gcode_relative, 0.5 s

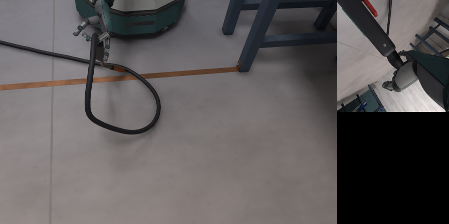R 626 -250 364, 53 -82 -19, 72 56 -42, 55, tips 15 16 124, 25 136 105, 5 37 107. Base. Camera 1438 -229 1102, -54 21 -81, 22 97 10

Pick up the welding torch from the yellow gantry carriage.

G91 G1 X2.2 Y6.8 Z-1.3 A0.8 B-0.1 C0.5 S54.5
